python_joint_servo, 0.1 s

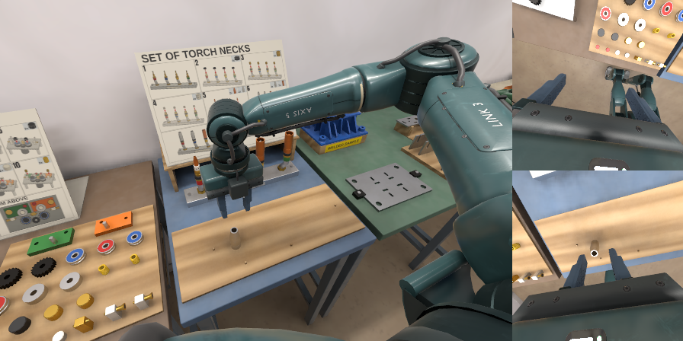R joints 102 36 -107 110 -84 77 -106, 418 -123 929, 0 0 -100, -2 -100 0, 41. L joints 5 107 11 124 113 -94 36, 314 364 1067, 0 0 -100, 0 -100 0, 110. Torso joints 379. Base. Head -24 41. Camera 106 -34 1315, 69 -31 -65, -41 -91 0
right.servo_j([1.780, 0.625, -1.876, 1.921, -1.475, 1.345, -1.858])
right.gripper.move(0.041)
left.servo_j([0.084, 1.862, 0.201, 2.170, 1.973, -1.635, 0.629])
left.gripper.move(0.110)
torso.move(0.379)
base.move(0.000, 0.000, 0.000)
head.move(-0.419, 0.714)

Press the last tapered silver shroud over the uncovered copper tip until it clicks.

right.servo_j([1.731, 0.602, -1.900, 1.951, -1.535, 1.300, -1.794])
